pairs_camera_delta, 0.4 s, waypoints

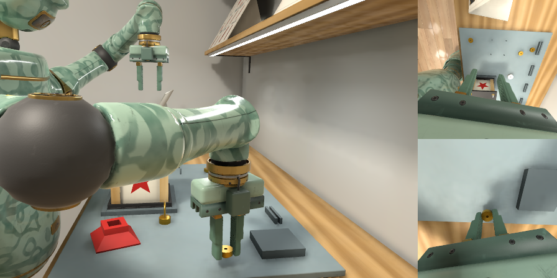R 29 183 546, -2 98 18, 91 -6 41, 23. L -181 -162 1011, -2 98 18, 100 3 -2, 46. Base. Camera 322, 2 -98 -18

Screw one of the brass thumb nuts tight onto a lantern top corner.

R: position x=-8 y=-50 z=+32 rotation rx=+0.3 ry=-11.3 rz=-2.1 grip=-23 | L: position x=+0 y=+0 z=+1 | base forward=+0 left=+0 turn_left=+0.0
